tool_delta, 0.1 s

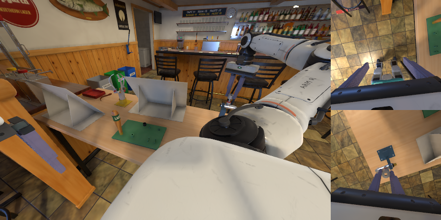R 368 281 555, 0 100 -1, -63 1 78, 29. L -262 238 64, 0 100 0, 41 0 91, 128. Base. Head -66 34. Camera 1394, 0 57 82, 100 0 0

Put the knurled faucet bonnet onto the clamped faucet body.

R500500506500500500471 B500500500 E500500
